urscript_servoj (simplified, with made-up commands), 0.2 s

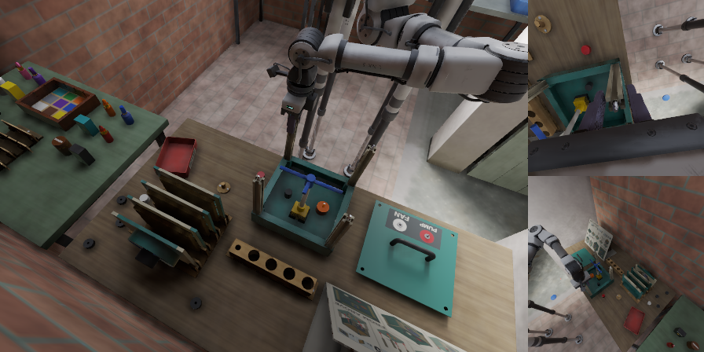R joints -50 103 85 137 78 84 2, 547 -111 217, 0 0 -100, -100 -1 0, 34. Torso joints 669. Base. Camera 1059 35 748, -50 -22 -84, -45 89 3
servoj([-0.8683, 1.7932, 1.4919, 2.3869, 1.3591, 1.4630, 0.0422])
rq_move(177)
set_torso([0.669])
set_base([0.000, 0.000, 0.0000])

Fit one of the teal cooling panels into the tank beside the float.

servoj([-0.8792, 1.8278, 1.4009, 2.3641, 1.2683, 1.5043, 0.0612])
